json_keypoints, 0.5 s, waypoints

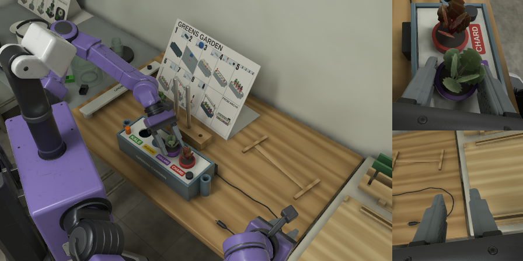R 453 -425 308, 73 30 -62, 37 -93 0, 32. L 399 73 107, 8 -73 -68, -99 -11 0, 53. Base. Camera 67 -749 1133, 31 61 -73, 89 -46 0
{"right": {"points": [365.5, -460.4, 382.3, 443.3, -400.7, 308.3, 462.7, -449.0, 308.1]}, "left": {"points": [388.9, 160.5, 188.5, 362.6, 69.2, 106.5, 435.1, 77.3, 106.8]}, "base": [0.0, 0.0, 0.000]}

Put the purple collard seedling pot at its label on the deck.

{"right": {"points": [365.4, -460.4, 382.2, 443.2, -400.8, 308.3, 462.6, -449.1, 308.1]}, "left": {"points": [388.7, 160.3, 180.3, 355.1, 68.3, 98.2, 442.4, 78.1, 98.5]}}
